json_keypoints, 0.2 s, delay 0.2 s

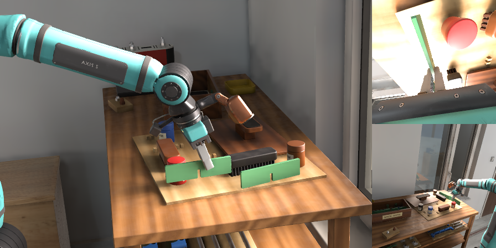R 507 -365 872, 29 -13 -95, 41 91 0, 5. Base. Camera -364 -1482 1472, 56 76 -33, 79 -61 -7
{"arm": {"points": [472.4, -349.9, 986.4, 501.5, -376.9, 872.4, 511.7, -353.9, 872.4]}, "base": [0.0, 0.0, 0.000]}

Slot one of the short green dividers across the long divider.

{"arm": {"points": [504.6, -303.9, 1057.5, 534.8, -328.1, 943.4, 542.8, -309.6, 943.4]}, "base": [0.0, -0.1, 0.000]}
